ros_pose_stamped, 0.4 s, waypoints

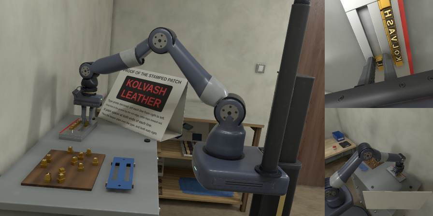R 640 -162 990, 1 0 -100, 100 -9 1, 18. Base. Camera 377 1059 1379, -5 -97 -23, -99 2 11
pose: {position: {x: 0.6396, y: -0.1617, z: 0.9903}, orientation: {x: 0.739, y: 0.674, z: 0.004, w: 0.001}}
gripper: {position: 0.0180}
base: {forward: 0.0000, left: 0.0000, turn_left: 0.000}

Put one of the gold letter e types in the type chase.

pose: {position: {x: 0.6315, y: -0.1327, z: 1.0152}, orientation: {x: 0.725, y: 0.688, z: 0.003, w: 0.001}}
gripper: {position: 0.0210}
base: {forward: 0.0000, left: -0.0001, turn_left: 0.000}
